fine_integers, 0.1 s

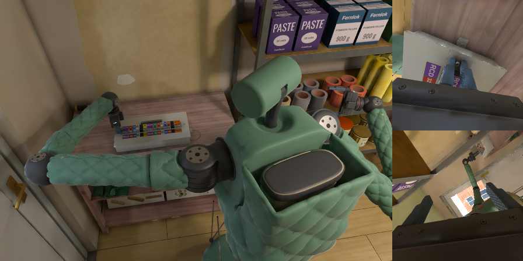R 282 -516 273, 50 86 5, -31 23 -92, 110. L 708 455 67, 0 0 -100, 100 -9 0, 12. Base. Camera -461 454 1139, 66 -26 -71, -38 -92 -2
28167,-51577,27257,-13644,6723,-1075,11000,70792,45475,6682,-23125,-21217,0,1244,0,0,0

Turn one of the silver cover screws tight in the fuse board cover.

28167,-51562,27254,-13647,6728,-1073,11000,70809,45501,6631,-17346,-26141,23,1245,4,-2,-1
